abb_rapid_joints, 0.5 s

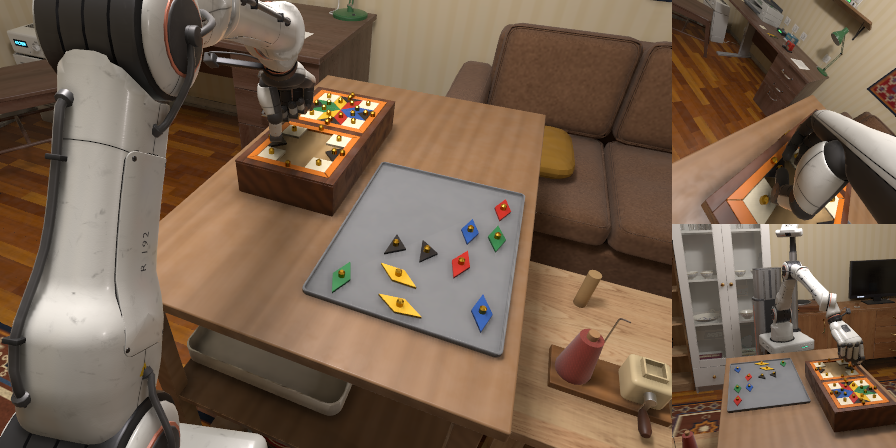R joints 3 28 83 0 38 -25, 788 8 95, -1 0 -100, 99 11 -1, 5, tips 24 48 155, 25 86 157, 9 61 105, -14 57 93, -30 55 84. Torso joints 342. Base. Camera -87 -218 578, 77 8 -63, 13 -99 3
MoveAbsJ [2.6,28.3,82.9,-0.1,38.0,-25.2], vmax, fine, tool0;
g_MoveTo 4.6;
Set_thumb [24.3,47.8,154.7];
Set_index [25.3,86.1,157.0];
Set_middle [8.7,61.5,104.9];
Set_ring [-13.8,57.4,93.3];
Set_little [-30.0,55.1,84.5];
Set_torso [342.2];
Set_base [0.0,0.0,0.0];

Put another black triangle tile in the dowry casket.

MoveAbsJ [9.9,19.4,91.8,7.1,40.0,-38.4], vmax, fine, tool0;
g_MoveTo 5.0;
Set_thumb [24.4,47.4,154.7];
Set_index [24.9,85.4,156.8];
Set_middle [8.4,61.9,104.8];
Set_ring [-14.6,57.5,93.0];
Set_little [-29.6,55.0,84.5];
Set_base [0.0,0.1,0.0];
